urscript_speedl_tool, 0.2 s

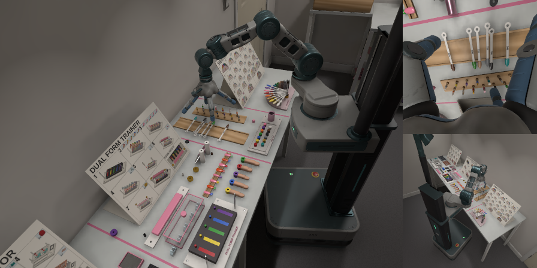R -42 813 1048, 1 99 -10, -17 10 98, 141, tips 0 -80 157, 124 0 139, 0 80 157, -124 0 138. Base. Camera 1721, -7 68 73, 99 10 0

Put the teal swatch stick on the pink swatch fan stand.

speedl(in_tool([0.214, -0.014, 0.083, 0.00, 0.01, 0.34]), a=5)
rq_move(31)
set_thumb([0.000, 0.000, 0.000])
set_index([0.000, 0.000, 0.000])
set_middle([0.000, 0.000, 0.000])
set_ring([0.000, 0.000, 0.000])
set_base([0.000, 0.000, 0.00])
